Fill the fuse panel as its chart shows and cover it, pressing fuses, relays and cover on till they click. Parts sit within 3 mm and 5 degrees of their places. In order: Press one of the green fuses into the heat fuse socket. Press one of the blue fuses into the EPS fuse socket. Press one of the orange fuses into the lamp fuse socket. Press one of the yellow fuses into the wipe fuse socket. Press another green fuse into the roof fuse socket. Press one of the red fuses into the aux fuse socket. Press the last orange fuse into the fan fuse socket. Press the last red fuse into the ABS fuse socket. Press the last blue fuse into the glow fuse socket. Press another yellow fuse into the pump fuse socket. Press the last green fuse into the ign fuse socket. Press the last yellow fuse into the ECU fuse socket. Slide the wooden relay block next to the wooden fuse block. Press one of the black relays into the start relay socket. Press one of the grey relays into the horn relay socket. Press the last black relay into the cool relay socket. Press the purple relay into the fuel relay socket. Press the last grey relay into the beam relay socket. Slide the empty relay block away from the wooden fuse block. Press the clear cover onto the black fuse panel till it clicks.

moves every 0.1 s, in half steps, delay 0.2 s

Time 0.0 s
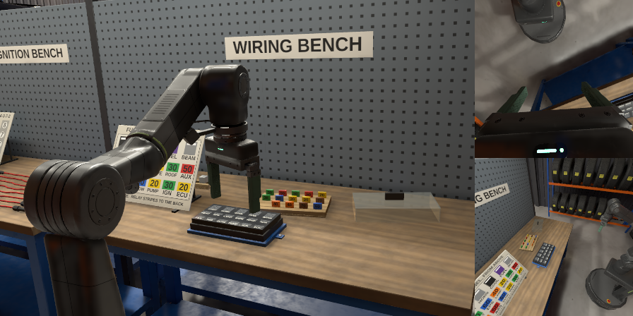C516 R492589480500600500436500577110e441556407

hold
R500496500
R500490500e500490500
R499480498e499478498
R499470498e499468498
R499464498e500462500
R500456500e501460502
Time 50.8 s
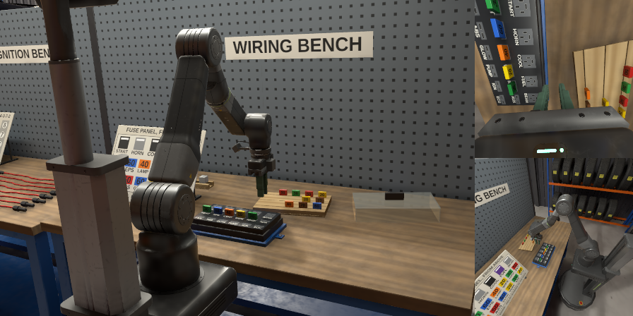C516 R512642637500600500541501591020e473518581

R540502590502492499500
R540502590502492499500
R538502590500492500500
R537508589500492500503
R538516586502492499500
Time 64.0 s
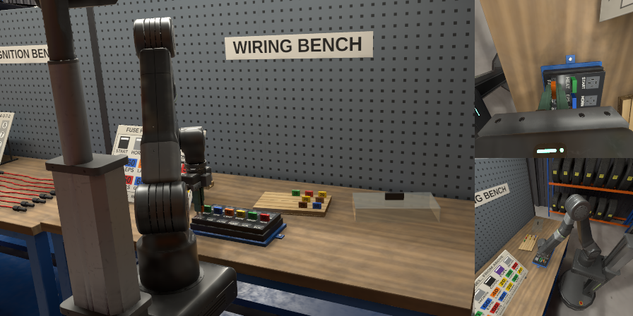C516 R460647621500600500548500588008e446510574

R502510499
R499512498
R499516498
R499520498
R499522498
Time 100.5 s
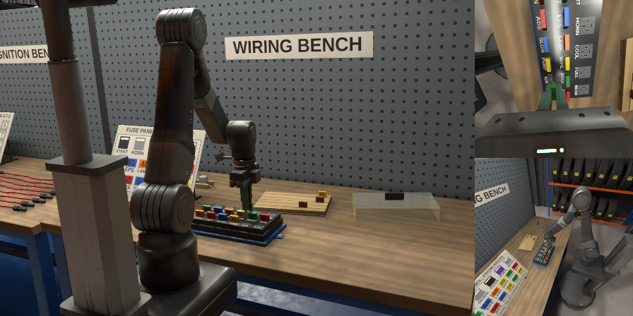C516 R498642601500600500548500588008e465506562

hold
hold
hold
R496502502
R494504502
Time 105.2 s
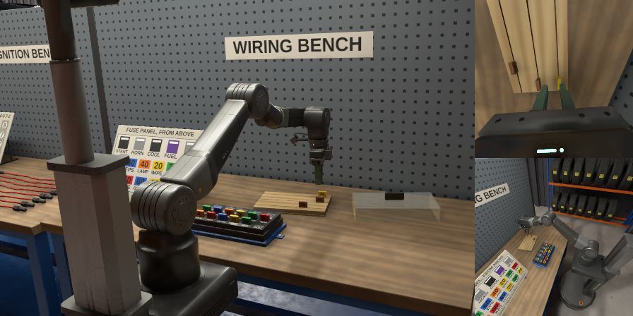C516 R564647668499600500530501595023e503561604

R499502498
hold
hold
hold
hold
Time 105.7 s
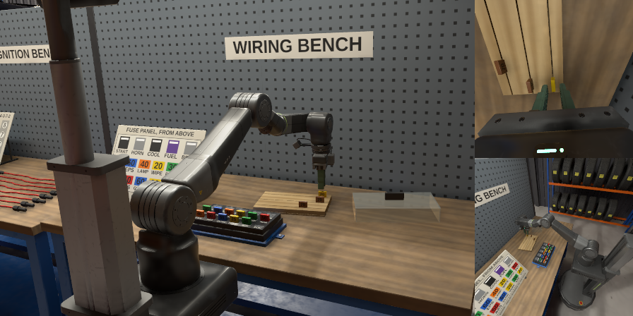C516 R566651670500600500530500596023e504565606

R501512497500502500500
R504524494500504500500
R502534495
R499534498
R497524499
hold
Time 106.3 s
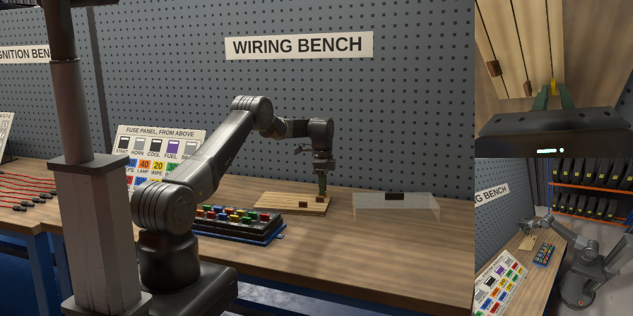C516 R566657669500600500531500595023e505568606

hold
R499496498500500500477
hold
hold
hold
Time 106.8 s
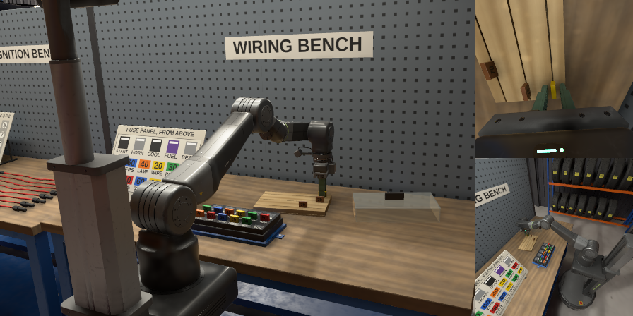C516 R566659669500600500531500595023e505569607

R497498499
hold
R497496499
R497480499
R497458499
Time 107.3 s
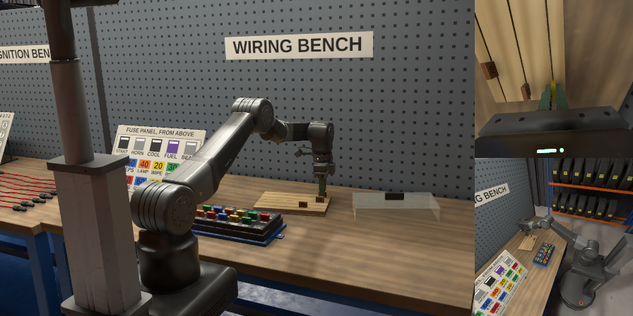C516 R566659669500600500531500595008e505569607

R496430495
R489418485
R469430461500502500500
R450454438500504500500
R439474426500506500500
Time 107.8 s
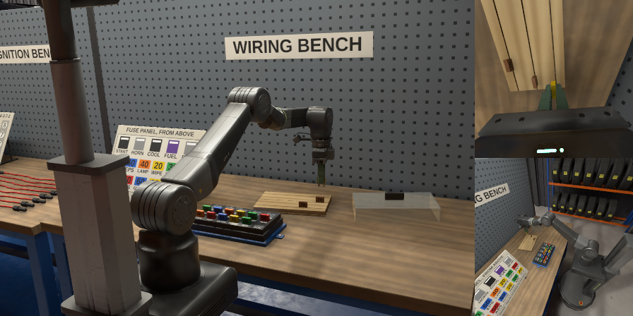C516 R565644667500600500531500595008e503561604

R435490421498506501500
R434498419498506501500
R435498421500506500500
R435496421500506500500
R434496419498506501500
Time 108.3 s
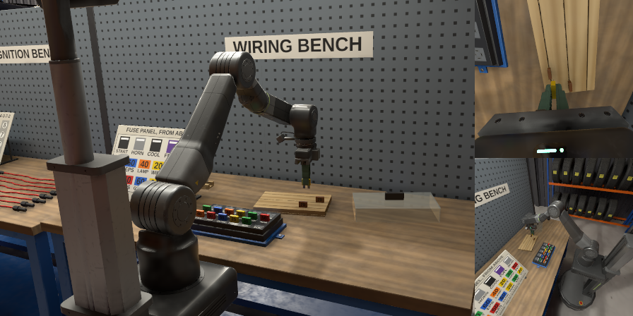C516 R548640647500600500537500593008e493535591

R436496418498506501500
R436496420500504500500
R435496421500506500500
R434498419498506501500
R434498419498506501500
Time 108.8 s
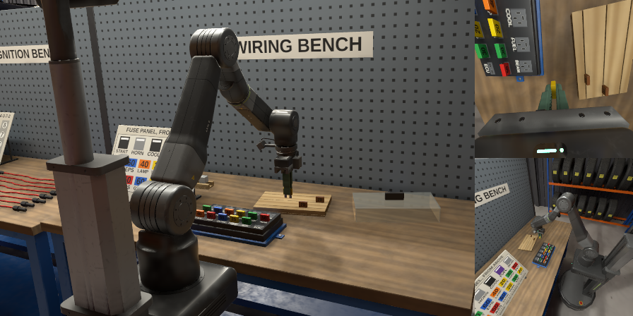C516 R530639625500600501541499591008e483519577

R436498420500506500500
R437498422500506500500
R441500427
R452512442498504501500
R466524460
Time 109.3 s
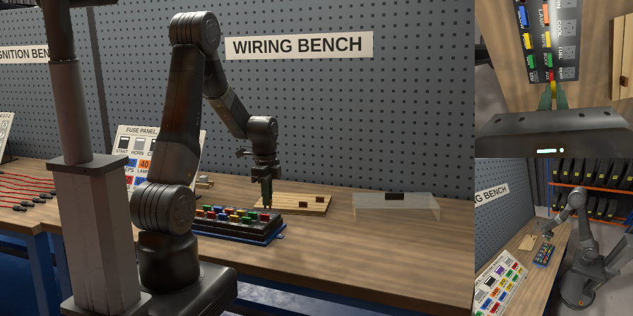C516 R512639603501600500547499588008e472508564

R483534479
R494538492
R499524498
hold
hold
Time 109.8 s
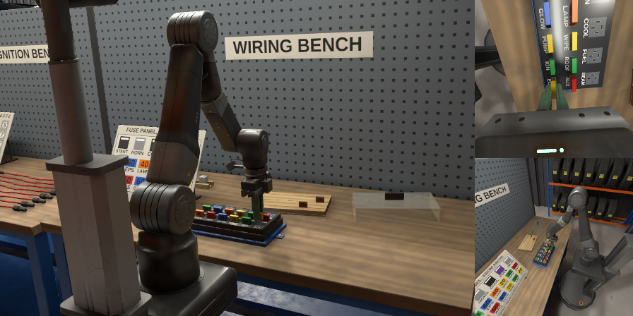C516 R506647595500600499548501588008e471508564

R501502497
R502506499
R502508499
R499508498
R499512498
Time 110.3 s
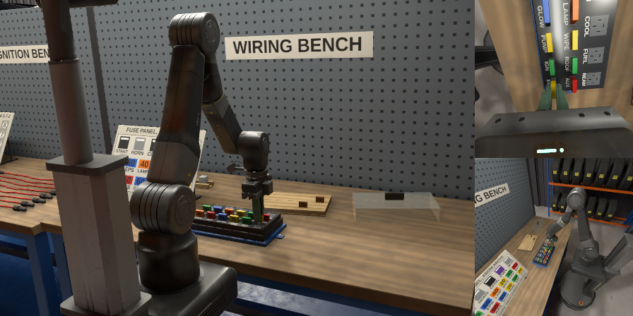C516 R507648596500600500548500588008e472509565

R499516498
R499520498
R499522498
R499522498
R499516498501500502500
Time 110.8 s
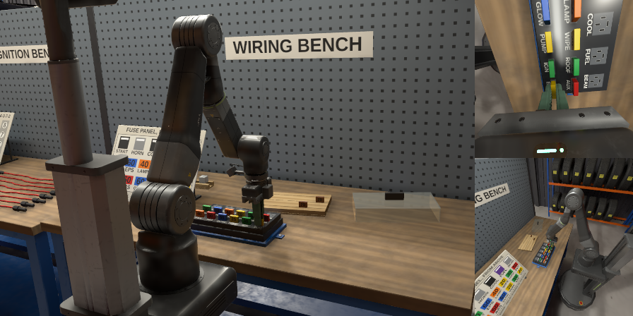C516 R506651595500600500548500588008e473510568

R499506498
R499498498
R499496498
hold
hold
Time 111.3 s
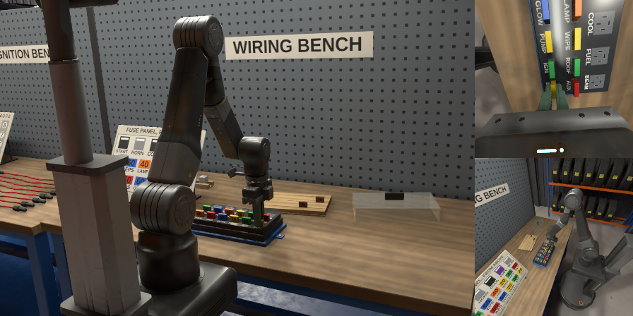C516 R506652595500600500548500588008e474511568

R499496498500500500512
hold
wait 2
R499488498
R499470498
R492452506
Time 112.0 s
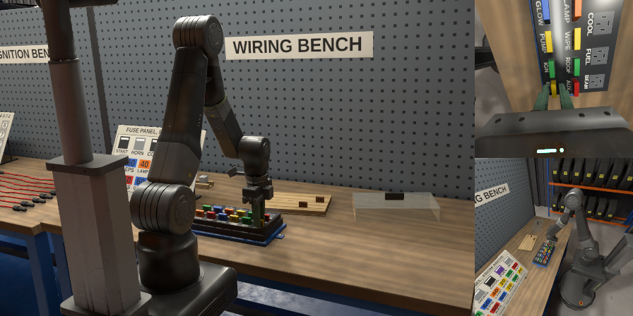C516 R507651595500600500548500588020e474510568

R480436519
R463440537
R447460555
R446480557
R459488547
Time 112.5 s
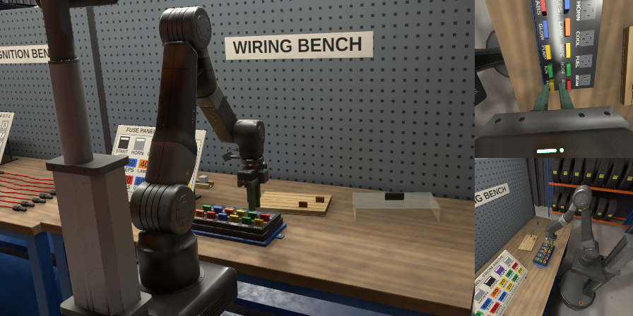C516 R502638600500600500548500588020e466505559

R475494528
hold
R497498499
hold
R499500498
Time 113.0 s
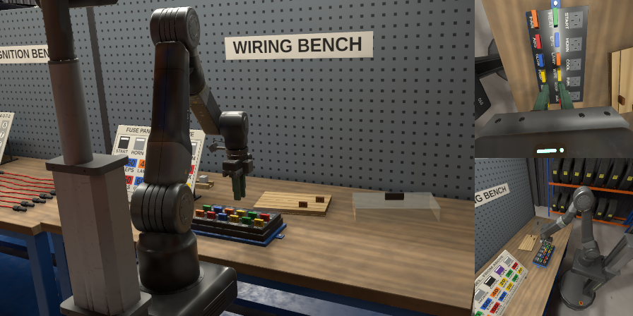C516 R493635611500600500548500588020e461505561

hold
hold
R501500497
hold
hold
hold
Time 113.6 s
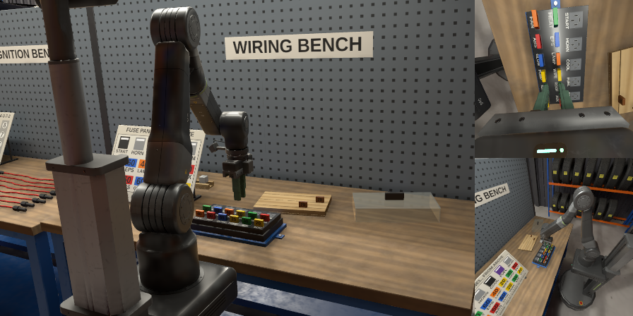C516 R493635610500600500548500588020e461505561

B502496500
B507487500
R504500498 B513477500
B514475500
R504500500500500500500 B509483500
hold
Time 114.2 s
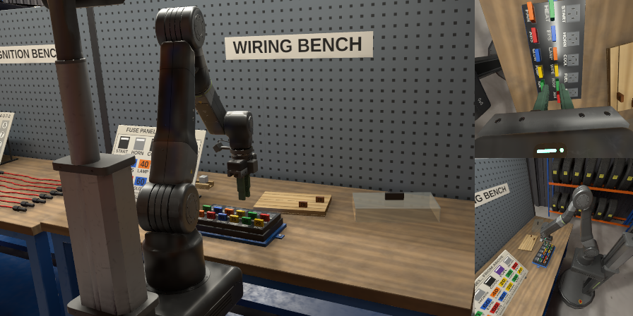C516 R499635610500600500548500588020e467505561

R490498498
hold
hold
hold
hold
